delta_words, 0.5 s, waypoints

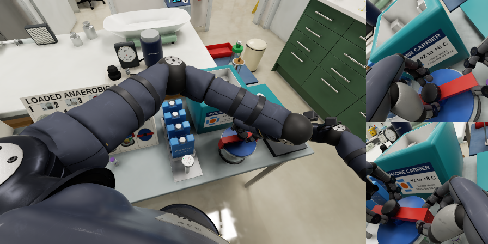R 296 518 311, -86 47 -22, -25 0 97, 10, tips 15 28 124, 16 63 126, 7 45 62, -10 43 56, -22 42 51. L 221 494 292, 0 100 0, 38 1 -92, 38, tips 15 -20 124, 24 -74 125, 6 -73 125, -10 -40 66, -21 -39 59. Base. Camera 652, 0 82 57, 100 0 0

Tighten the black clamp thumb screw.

R right 0 tipaway 0 close 10t499509498i500491498m500500500r500500500l500500500 L near 1 close 10t500495500i500505500m500505500r500500500l500500500 B500500500
